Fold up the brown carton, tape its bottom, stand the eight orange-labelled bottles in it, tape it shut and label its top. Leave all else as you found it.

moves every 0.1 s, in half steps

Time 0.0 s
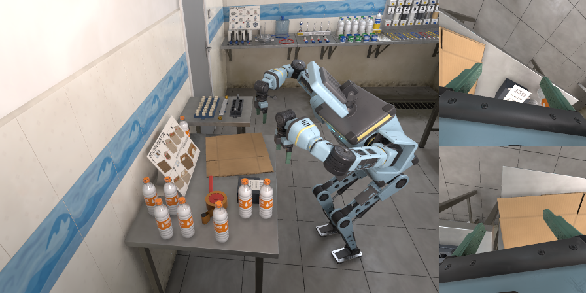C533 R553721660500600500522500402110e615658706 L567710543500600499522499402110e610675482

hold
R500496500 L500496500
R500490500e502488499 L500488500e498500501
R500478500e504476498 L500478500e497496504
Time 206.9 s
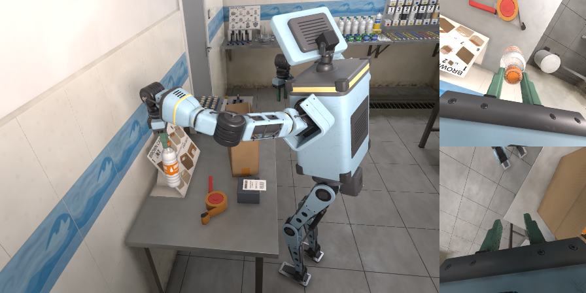C533 R578671622502600498417501444042e633600673 L438646492503600500508500400030e502616458

L534404559e499456528
L536412562
L540420569
L547434577
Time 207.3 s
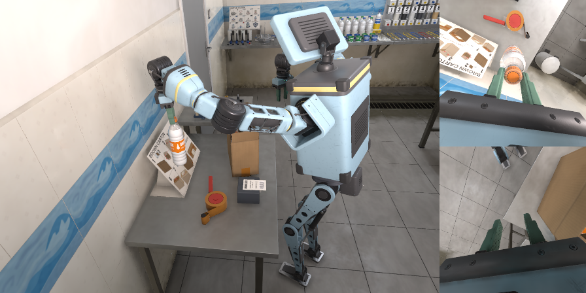C533 R578672622502600498417501444042e633600673 L447628506504600500508500400030e502608464

L552450583
L557464587
L560480593e502474529
L559492595500500500500e501474531
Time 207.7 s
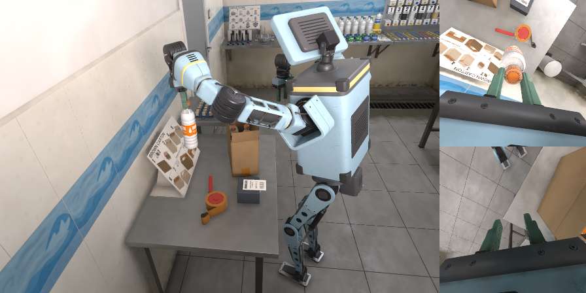C533 R578672622502600498417501444042e633600673 L459622525504600500508500400030e502601470

L559496595e500478534
L561496594e496478543
L561498594e496480548
L559496595501500502500e501474552
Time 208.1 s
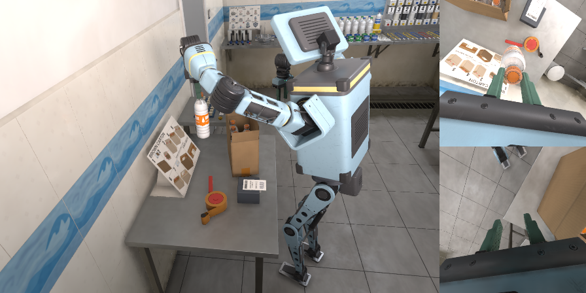C533 R578671622502600498417500444042e633600673 L472622546504600501508500400030e502596479

L559498595e502474558
L559500595e502478565
L561494594e504476571
L562494596e510474577
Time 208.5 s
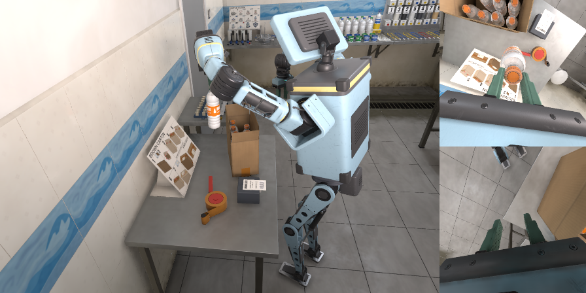C533 R577671622502600498417500444042e633600673 L485622566503600501508500400030e502591493

L561498594e513478577
L559500595e516482583
L558494594e521482584
L559496595e527486586
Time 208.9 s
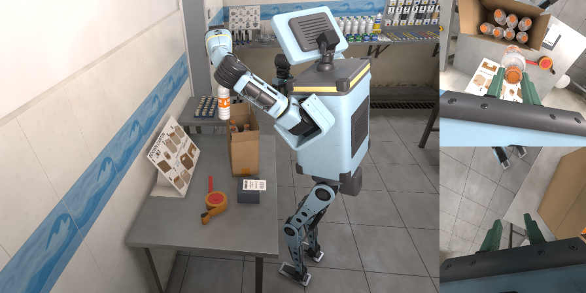C533 R577672622502600498417501444042e633600673 L498622587504600501508500400030e505587510

L561498594e531488590
L561496594e536492590
L561496594e545498594
L561496594e548504597
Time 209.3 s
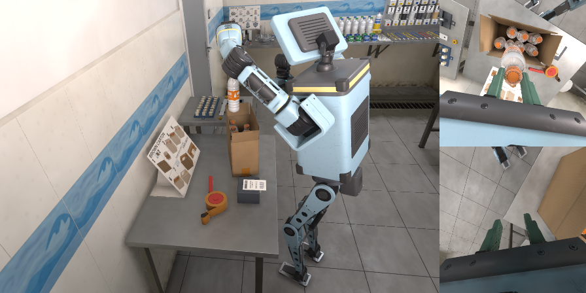C533 R578671622502600498417501444042e633600673 L511622608504600500508500400030e513585530

L560496593e555508593
L556504586e554518587
L536502553e536514553
L511496517e517500518
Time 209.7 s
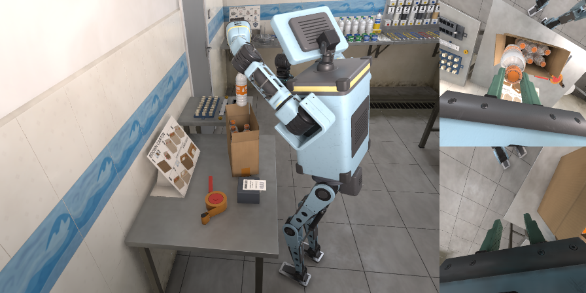C533 R578672622502600498417500444042e633600673 L521622623504600501508500400029e523588547

hold
hold
L499494498500500500493
L500498500500500500504
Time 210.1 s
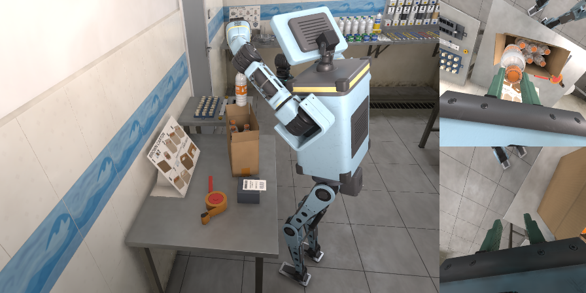C533 R578671622502600498417501444042e633600673 L521622622504600501508500400029e524588548

L502498499
hold
hold
hold
